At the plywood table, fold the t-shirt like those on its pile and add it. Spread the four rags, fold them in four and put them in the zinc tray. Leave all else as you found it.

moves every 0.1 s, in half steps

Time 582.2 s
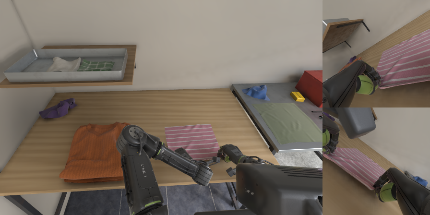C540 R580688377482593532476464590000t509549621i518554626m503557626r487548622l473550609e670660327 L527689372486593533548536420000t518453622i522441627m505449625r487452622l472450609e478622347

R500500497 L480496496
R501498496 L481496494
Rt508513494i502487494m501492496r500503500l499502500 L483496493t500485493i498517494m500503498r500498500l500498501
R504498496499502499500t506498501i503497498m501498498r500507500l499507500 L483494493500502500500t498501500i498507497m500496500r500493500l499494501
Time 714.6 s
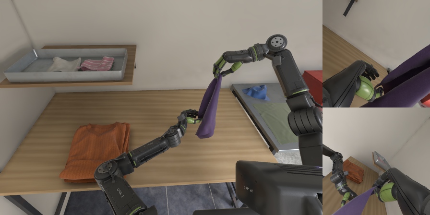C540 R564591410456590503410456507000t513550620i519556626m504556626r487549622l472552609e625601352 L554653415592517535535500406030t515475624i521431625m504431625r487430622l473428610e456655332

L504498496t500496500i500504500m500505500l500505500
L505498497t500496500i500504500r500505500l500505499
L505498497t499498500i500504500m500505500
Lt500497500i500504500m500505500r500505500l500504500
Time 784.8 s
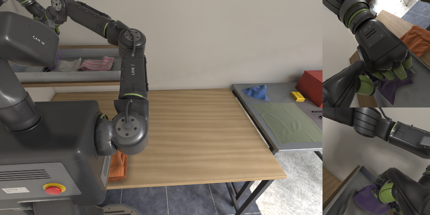C540 R377572431470594518405472488000t516544622i521560626m504558626r487551621l472553609e478557398 L376570452470595512405471490000t517455622i522441626m504442625r487448621l472446609e350549382

R539530505496500504500 L539534505496498504500
R537532503496498504500 L537536503496498504500e519510512
R537532503496498504500 L537536503496500504500
R537532503496500504500 L536536502496500504500
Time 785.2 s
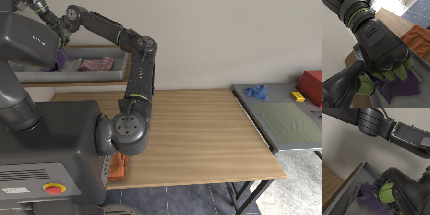C540 R385579432467593515406468488000t516544622i521560626m504558626r487551621l472553609e488564401 L383578453467594509406468491000t517455622i522441626m504442625r487448621l472446609e353551384

R536532502496500504500 L536536502499500504500
R533530502 L533534502499500504500
R528526501499498504500e531522501 L530528500497500503500
R525522499e527518500 L525526499
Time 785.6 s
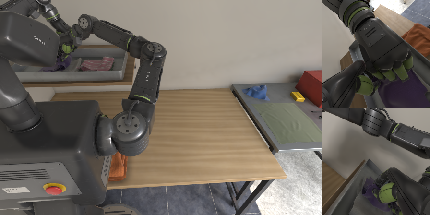C540 R391586433464592513407465488000t516544622i521560626m504558626r487551621l472553609e496569402 L390585454464593507407465491000t517455622i522441626m504442625r487448621l472446609e356554387

R525520499499500501500 L524522497500500503500
R525520499499500501500 L525522499500500503500
R524520500 L525522499499500501500
R521516500500500503500 L520518499499500501500
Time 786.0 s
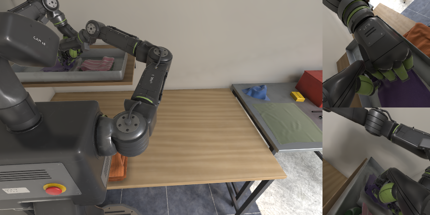C540 R396590434463592512407464488000t516544622i521560626m504558626r487551621l472553609e501573401 L395590454463593506407463491000t517455622i522441626m504442625r487448621l472446609e358556388

R515510498 L514512499
R508504497
L502500494
L500498494500500500500
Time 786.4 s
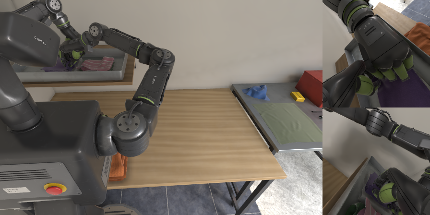C540 R398592434462592513408463488000t516544622i521560626m504558626r487551621l472553609e504575401 L396592455462592506408463491000t517455622i522441626m504442625r487448621l472446609e359557389

hold
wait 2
R500498497
L498498496
R497498497
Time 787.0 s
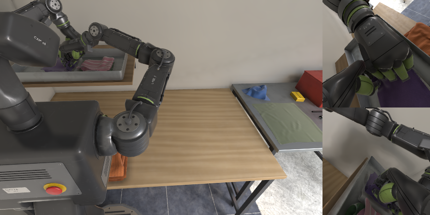C540 R398592434462592512408463489000t516544622i521560626m504558626r487551621l472553609e504575401 L396592455462592506408463491000t517455622i522441626m504442625r487448621l472446609e359557389

hold
hold
L500498497
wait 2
Rt502521490i499481492m501491495 Lt501483492i498516494m501506497
Rt501510496i499488495m500494497r500503500l500503500 L501498496t501486494i498514495m501505498
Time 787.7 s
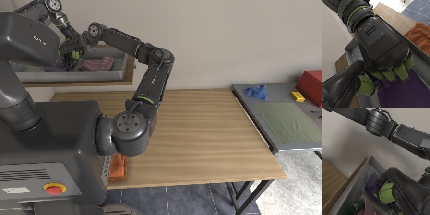C540 R397592434462592512408463489000t516544622i521560626m504558626r487551621l472553609e503575401 L396592455462592506408463491000t517456622i522441626m504442625r487448621l472446609e359557389

R503496497t499496501i500496498m500499499r500506500l500506500 L503498497t500491496i498511496m501504498r500498500l500499500
Rt499489502i500501499m500503499r501508500l500508500 L504496496t499503500i499504498m500500499r500494500l500494500
R504494498t499488502r500507500l500507500 L504496496t498510502i499499499m500497500r500492500l500494500
R504494498t499488501i500506500m500506500r500507500l500507500 L503494497t499513502i500495499m500495500r500492500l499491500
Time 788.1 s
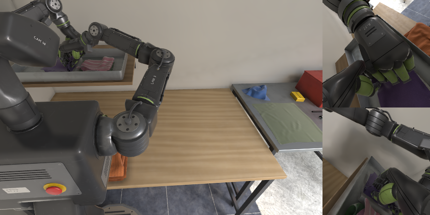C540 R398591434462592512408463488010t515535624i521560625m504560625r488559621l472561609e504575401 L397591455462592506408463491004t516460623i521442625m504441625r487443621l472441609e359556389

R504494498500500497500t500495500 L503494497501500499500t499512502i500493501m500495501r500493500l500493500
R503494497t500496500i500505500m500505500r500506500l500505500 L503494497500500497500t500508501i500494501m500495501r500493500l500493500
R503494497 L503494497500500497500m500496500l501495500
R504494496500500497500t500496500i500505500m500504500r500505500l500505500 L504494496500500497500t500504500i500496500m500495500r500495500l500495500
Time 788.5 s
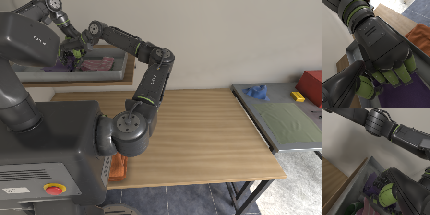C540 R398590434463592512407464488023t515528624i521565625m504566625r487566621l472568609e503574401 L397591455464593506407464491023t515472625i521435626m504434626r487434621l472432609e360556389

R505492497 L504492496
R505492497500500497500t500495500i500505500m500505500r500505500l500505500 L503492497501500496500t500504500i500496500m500496500r500496500l500496500
R505490497501502496500 L503490497t500504500i500496500m500497500r500496500l500496500
R504488498501502493500t500495500i500505500m500505500r500505500l500505500 L503488497501500496500t500505500i500495500m500496500r500496500l500495500
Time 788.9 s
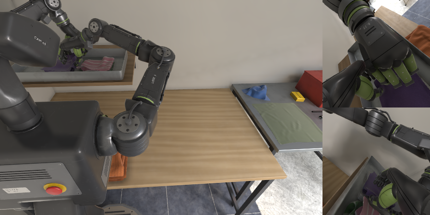C540 R400589434465593513406467489033t515523624i521571625m504571625r487572621l472573609e503572401 L398589455466594506406467491032t515476624i521430626m504430625r487429621l472427609e360556389

R504484496501502493500 L505484497502500494500t500504500m500496500r500496500
R504482496501502493500t500496500i500503500m500503500r500503500l500504500 L505482497504500490500t500504500i500496500m500496500r500496500l500496500
R505478494501500490500i500502500m500502500 L505478497504502490500e501492496
R505472494501502487500t500497500i500502500m500502500r500502500l500502500 L505474497505502488500t500503500i500498500m500498500r500498500l500498500
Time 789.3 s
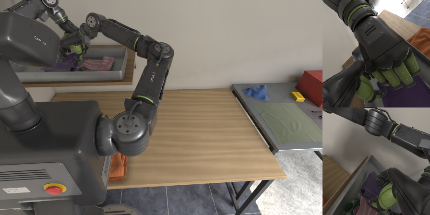C540 R401586434471595513404473490041t515519624i521575625m504575625r487576621l472578609e502568400 L400586455472596508404473491041t515481624i521425626m504425626r487424621l472422609e359555388

R505464488503502487500 L507464495505502486500
R506458484506502484500m500501500l500501500e485454487 L502458494505502486500i500499500m500499500r500499500l500499500
R506454478506502484500e481450486 L504454493505502486500
R504454477506502487500e485456484 L502458491506502487500
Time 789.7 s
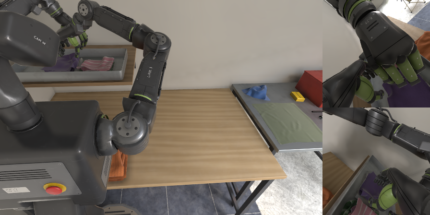C540 R402578431482597517402484491044t515517624i521576625m504576625r487577621l472579609e499558397 L401577455482598512402483492044t515483624i521424626m504424626r487423621l472421609e358553387

R503464481506502490500 L501466493505502488500
R502474486504502493500 L501474496504500493500
R502486491501502496500 L503486497503500497500
L503496497501500499500
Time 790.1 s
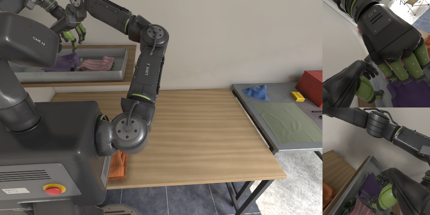C540 R403572428488597520401490492044t515517624i521576625m504576625r487577621l472579609e497553395 L401572454488598515401489492044t515483624i521424626m504424626r487423621l472421609e357552386

hold
hold
R504496493t500498500i500502500m500502500r500502500l500502500 L494498492497500503500
R511494488t500496500i500504500m500504500r500504500l500504500 L484500488496500504500
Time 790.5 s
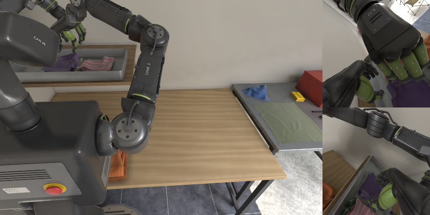C540 R403572428488597520401490492045t515517624i521577625m504577625r487577621l472580609e498553395 L401572454488598514401489492044t515483624i521424626m504423626r487423621l472421609e357552386

R519492482501500499500i500504500m500504500 L475504483493498507500
R523492477t501495500i500505500m500505500r500505500l500505500 L470508479491498510500
R524492476l500503500 L469510481489498512500
R523492475500500497500t500495500i500505500m500505500r500505500l500504500 L472512483492500512500
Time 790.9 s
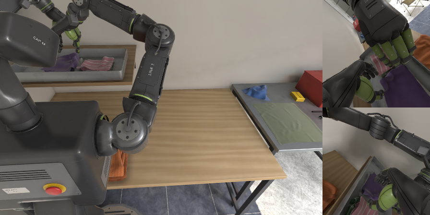C540 R408571424489597520401490492056t515511624i521582625m504583625r487583621l472586609e502552393 L395574451481598508402482492044t515483624i521424626m504423626r487423621l472421609e355552385

R523492475t500496500l501501500 L478514489492500512500
R521492476t500495500i500504500m500504500r500504500l500503500 L484518491492500512500
R520492478t500496500i500504500m500504500r500504500l501502500 L488524495494498510500
R518494476500500497500t500496500i500504500m500504500r500505500l500502499 L488528495494498510500
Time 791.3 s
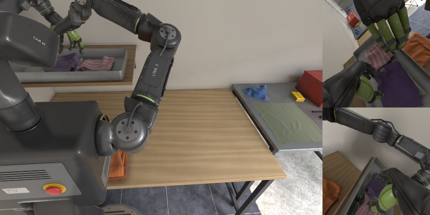C540 R412569420490597520401492492067t515506624i521588625m504588625r487588621l472590609e507551392 L390578450473596503404473493044t515483624i521424626m504423626r487423621l472421609e355553386

R518494476t500496500i500504500m500504500r500504500l500504498 L491530495494500510500
R517494478t500495500i500504500m500504500r500504500l499505498 L494528495495500509500e506506505
R516496482t500495500i500504500m500504500r500504500 L503522497498500506500e507504504
R513498485t500496500i500504500m500504500r500504500l499506498 L510516498497500503500e512508505
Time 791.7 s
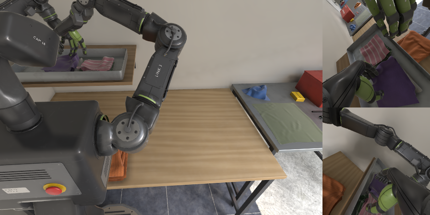C540 R416569416491597520401493492077t515501624i521593625m504593625r487593621l473591609e511551390 L389584450467594499406467494044t515483624i521424626m504423626r487423621l472421609e355554386

R511498488t500497500m500503500l499506498 L515516498e515508508
R511498491t500497500i499503500m500503500r501503500l500506497 L515514498499500501500
R508498491 L515512498
R505498491t500498500i500502500m500503500r500503500l500503498 L513512498
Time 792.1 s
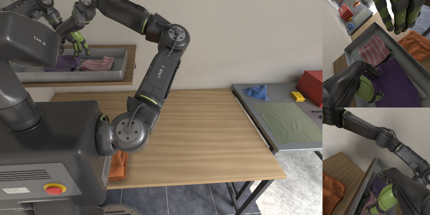C540 R418569414491598520401493492085t515497624i521597625m504597625r488597621l473595607e513551389 L392588450466594498406466494044t515483624i521424626m504423626r487423621l472421609e356555387

R504498493 L511510497
R504498493t500498500i500502500l499504498 L510510498
R505498494i500501500 L510510498
R505498494i500501500r500501500l499505498 L510510498
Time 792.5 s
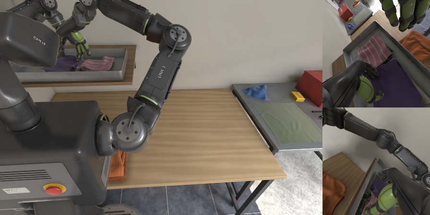C540 R419569413491598520401493492090t515494624i521599625m504599625r487599621l473595607e514551389 L394590450466594498406466494044t515483624i521424626m504423626r487423621l472421609e357556388

Re503496497 L508508497
L505506497
L501502496
hold
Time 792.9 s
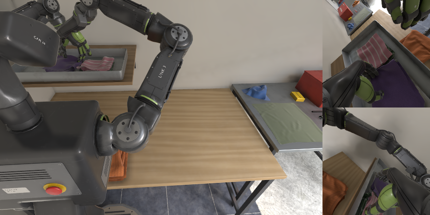C540 R420569413491598520401493492090t515494624i521599625m504599625r487600622l472600605e515550388 L396592450466594498406466494044t515483624i521424626m504424626r487423621l472421609e357557388

hold
hold
R501498496t500499500i500501500m500502500r500501500l500501500 L500494497
Rt500497500i500502500m500504500r500504500l500502499 L500490497t500501500i500499500m500499500r500499500l500499500
R502498494i500502500 L501482496
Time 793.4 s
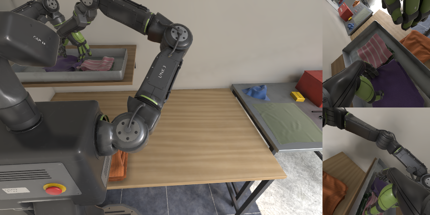C540 R420569412491598520401493492093t515492624i521601625m504601625r487601622l472600605e515550388 L396591450466594498406466494045t515483624i521423626m504423626r487423621l472421609e357557388

R504498493t500497500i500503500m500504500r500503500l500503498 L500474494t500503500i500498500m500497500r500498500l500498500
R505498491 L498470496m500498500
R505498491t500498500i500502500r500502500l500502499 L498468496t501504500i500496500m500496500r500496500l500496500
R507498493 L498468496501500499500
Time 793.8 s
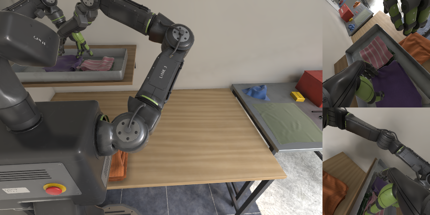C540 R421569411491598520401493492096t515490624i521604625m503604625r487605622l473601604e516550387 L395585450466594498406466494051t515486624i521421626m504420626r487420621l472418609e360554388

R505498494m501501500 L495470493503500497500t500504500i500495500m500496500r500495500l500495500
R505498494 L492472491504500496500m500497500
R505498494i500503499m500501500l500501499 L489474488505500494500t500505500i500495500m500495500r500495500l500497500
R505498494 L489478488507500493500l501499500
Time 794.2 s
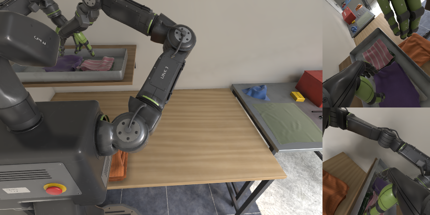C540 R422569411491598520401493492096t515489623i521603625m504605625r487606622l472603603e517551387 L394580449469595501405469493060t515490624i521415626m504416626r487415621l472412609e358552387

R502500494i500502499 L489480488507500493500t500505500i500495500m500495500r500495500l500496499
R502500494 L489480488505502491500
R504498496t500499500m500501500r500501500l499503498 L491480489505502491500t500505500i500495500m500495500r500496500l500497499
R505498494 L491480489507500493500l500498500
